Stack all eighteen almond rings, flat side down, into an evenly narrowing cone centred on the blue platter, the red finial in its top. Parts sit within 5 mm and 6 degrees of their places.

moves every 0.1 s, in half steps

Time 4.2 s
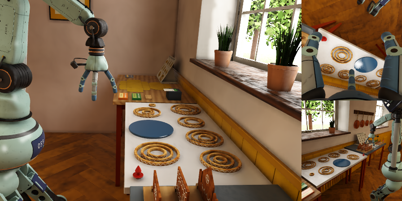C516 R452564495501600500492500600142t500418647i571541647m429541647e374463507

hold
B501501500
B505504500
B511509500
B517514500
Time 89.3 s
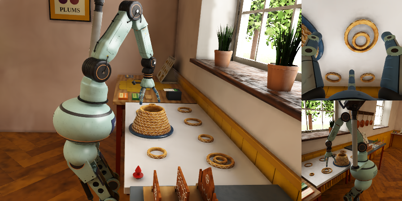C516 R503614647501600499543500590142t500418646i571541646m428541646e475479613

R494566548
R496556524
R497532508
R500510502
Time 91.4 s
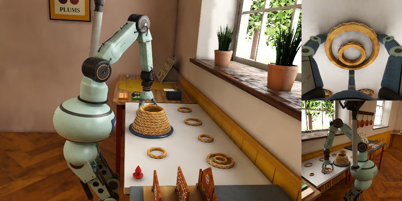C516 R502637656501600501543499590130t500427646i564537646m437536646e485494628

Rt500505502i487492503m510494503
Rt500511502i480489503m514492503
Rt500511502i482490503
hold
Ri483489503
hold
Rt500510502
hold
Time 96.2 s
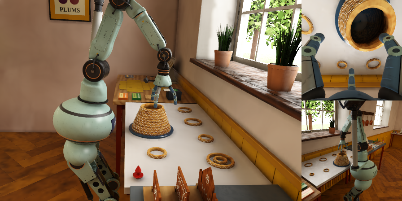C516 R523594572500600500541500591138t500423647i566538647m433538647e464467579

R575504420
R573506420
R573512420
R575518420
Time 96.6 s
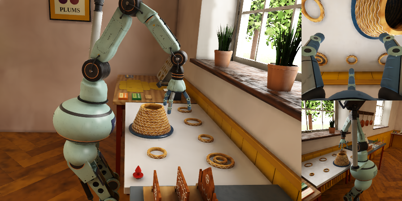C516 R541596552499600500541500591138t500423647i566538647m433538647e478474572

R573524424
R571532424
R571538424
R571540426
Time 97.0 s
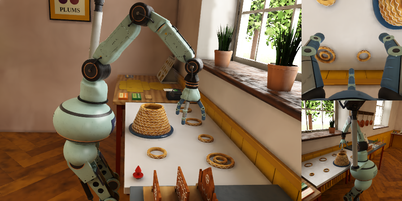C516 R557602535499600500542500591138t500423647i566538647m433538647e492485563

R569540426
R569540426
R571540426
R573542424500500498500
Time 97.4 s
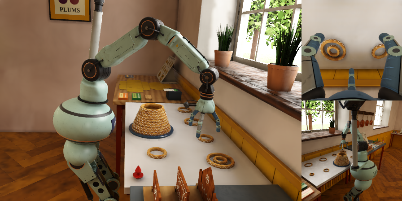C516 R572611519499600500542500591138t500423647i566538647m433538647e504501553

R571542424
R569544426
R566548432
R553552447
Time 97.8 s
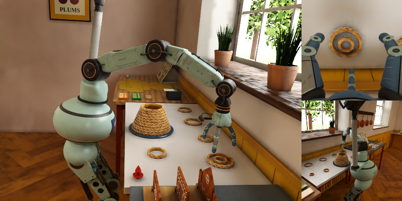C516 R586620503499600501541500591138t500423647i566538647m433538647e513525542

R533552467
R518542484
hold
R502504500
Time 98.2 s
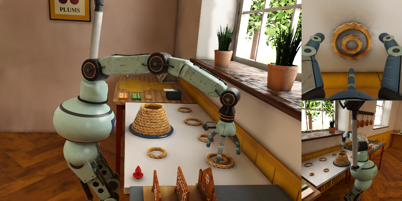C516 R589627500500600500541500591138t500423647i566538647m433538647e516538539

hold
hold
R502512500
R502526500
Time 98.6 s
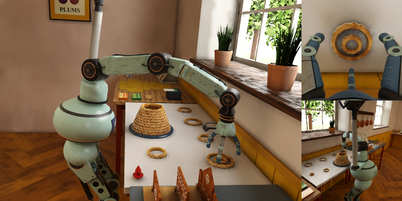C516 R589628500500600500541500591138t500423647i566538647m433538647e516539539

R502536500
R502536500
R500532500
R500522500
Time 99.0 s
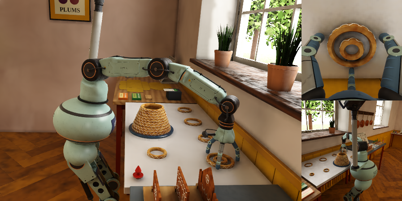C516 R590636500500600500541500591138t500423647i566538647m433538647e517544538

R500512500
hold
Rm500501499
Rt500500499
Rt500506500i495497500m504498500
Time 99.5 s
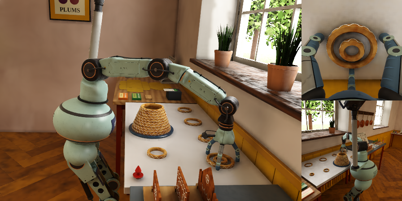C516 R590636500500600500542500591138t500423647i566538647m433538646e517545538

Rt500512500i490494500m511494500
Rt500512500i490495500
Rt500509500i490495500m511494500
Rt500494500i501500500m511494500
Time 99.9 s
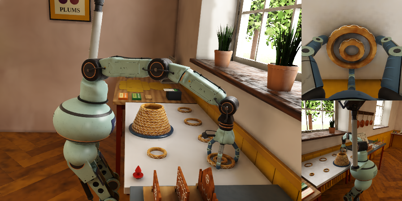C516 R590636500500600500541500591119t500432646i558535646m441534646e517545538

Rt500497501i497497501m504498501
Rt500503502i490494502m508496502
Rt500511502i483491502m514492502
Rt500511501i483491501m516491501
Rt500510501i484491501
Rm516492501
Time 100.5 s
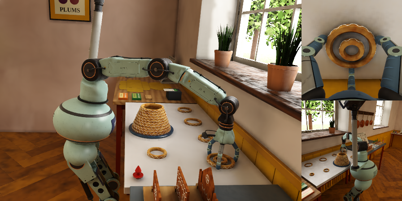C516 R590636500501600500541500591117t500431647i557533647m443532647e517545538

hold
hold
R498482500
R496460504
R484438519
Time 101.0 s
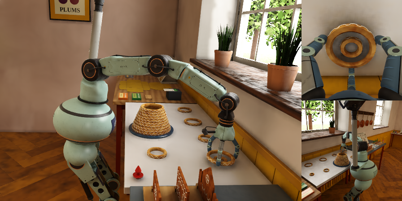C516 R589631501500600500542500591117t500430647i557533647m444532647e517541539

R469428535
R451432552
R438446565
R433452572
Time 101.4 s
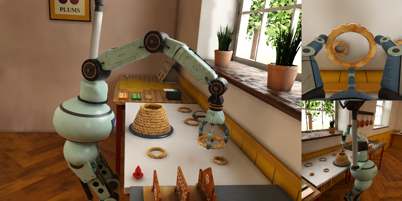C516 R578617513501600500542500591117t500430647i557533647m444532647e511515546

R433454574
R433452574
R433452574
R433454572
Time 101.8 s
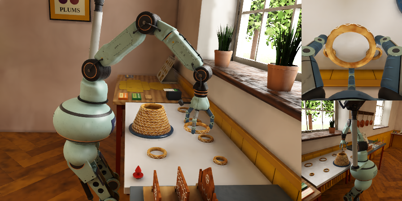C516 R563607529501600499542500591117t500430647i557533647m444532647e500495556

R433454572
R433454572
R433454572
R433458574500500502500
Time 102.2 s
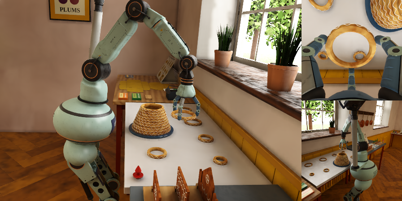C516 R548597545501600499542500591117t500430647i557533647m444532647e487480566

R431464576
R431474576
R429482578
R429490580
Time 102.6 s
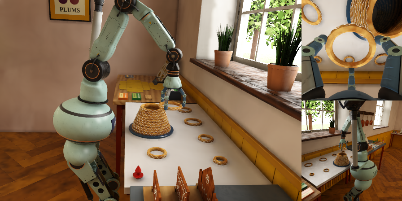C516 R532592562501600499542501591117t500430647i557533647m444532647e472471575

R429496580
R427500580
R429502578
R440518565
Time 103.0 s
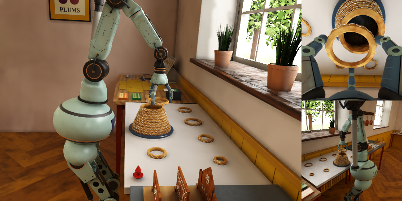C516 R517593578501600499542501591117t500430647i557533647m444532647e459466580

R456534548
R477540530
R493534511
R498520502
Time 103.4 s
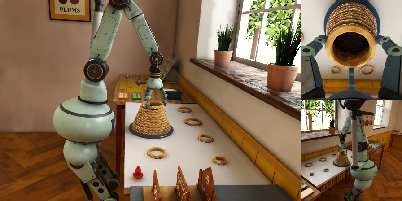C516 R512601584500600499542500591117t500430647i557533647m444532647e462467582

R500506500
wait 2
Rt500505501i492495501m508497501
Rt500501500i500500501m500500501
Rt500498500i502501500m498501500
Rt500496500i503502500m497502500
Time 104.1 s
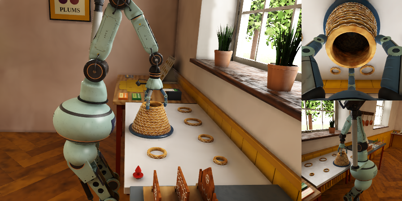C516 R512601584500600500542500591122t500428647i559534647m442533647e462467582

Rt500496500i503502500m497502500
Rt500498500m496502500
Rt500501500m497502500
hold
R500490500
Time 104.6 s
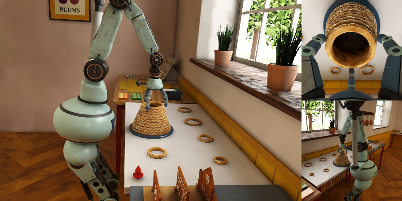C516 R512601584500600500542500591128t500427647i562536647m438535647e463467582

R502470500t500501500
R515456507
R536450521
R561462534
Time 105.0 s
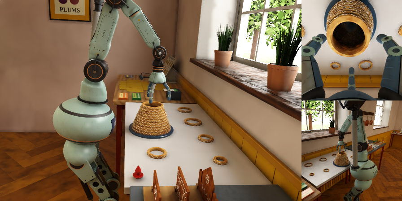C516 R516592586500600500542500591128t500427647i562536647m438535647e458465582

R581484541
R588500546
R592504548
R588510548
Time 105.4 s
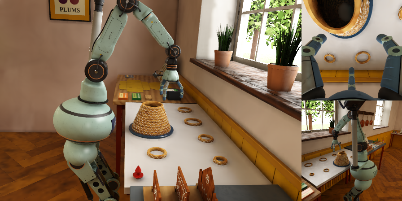C516 R537591597500600499542501591128t500427647i562536647m438535647e471470585

R586516548
R586528546
R584542544m500501500
R579552541
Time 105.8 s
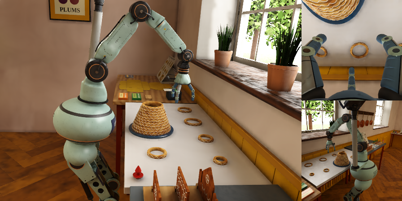C516 R555598607499600499542501591128t500428647i562536647m438536647e487480590

R571562538
R567568536
R567570536
R565570534
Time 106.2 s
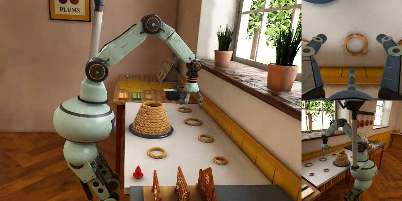C516 R570612615499600499542501591128t500428647i562536647m438536647e502495596

R557572531
R544570524
R527560512
R512540505
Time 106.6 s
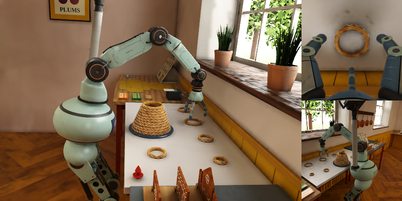C516 R578626620499600500542501591128t500428647i562536647m438536647e512509600

R504518502
hold
hold
hold
R498520498
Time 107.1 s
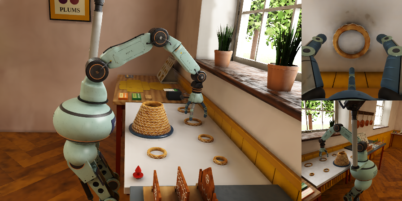C516 R578627620500600500542500591128t500428647i562536647m438536647e513511601

R496540498
R498544498
R500536500
R500520500
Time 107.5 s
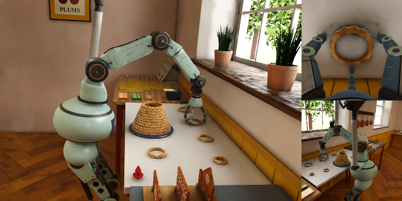C516 R578635620500600500542500591128t500428647i562536647m438536647e515516601

hold
hold
R500502500
R500504500
hold
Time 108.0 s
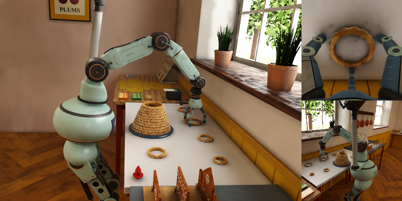C516 R578636620501600500542500591128t500428647i562536647m438536647e516516601

Rt500500499
Ri501501499
hold
Rt500506500i496498500m504497500
Rt500512500i489494500m510494500
Rt500511500i489494500
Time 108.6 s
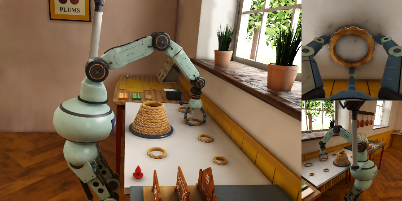C516 R578636620501600500542500591115t500436646i557533646m442534646e515516601

Rt500508500i489494500m511494500
Rt500498500i500500501m511494500
Rt500495501i497497501m503498501
Rt500500501i490494501m507496501
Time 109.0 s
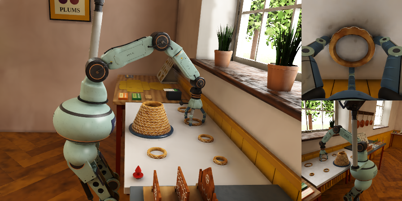C516 R578636620501600500542500591111t500435647i556532647m446531646e516516601

Rt500507501i483491500m513492501
Rt500510501i482490500m516491501
hold
hold
Ri483492500
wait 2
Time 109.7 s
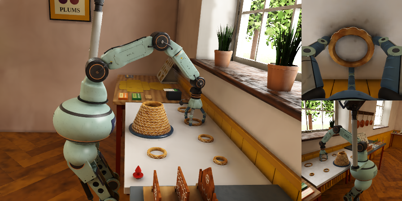C516 R578636620501600500541500591108t500437648i553530646m446530647e515516601

R498484498
R496462498
R489438493
R477424488
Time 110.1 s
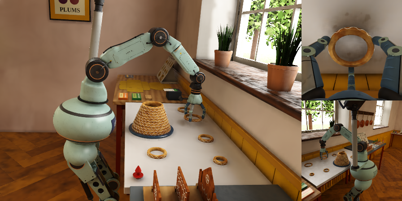C516 R576626619501600500542500591108t500436648i553530647m446529647e513510600

R460418478
R444422471m517494500
R439426466
R437426466
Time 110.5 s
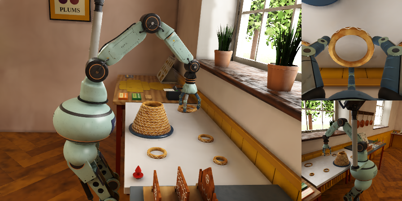C516 R565610612501600500542499591108t500437648i553530647m446530647e501493596

R437426466
R435428464
R431434462
R427442459
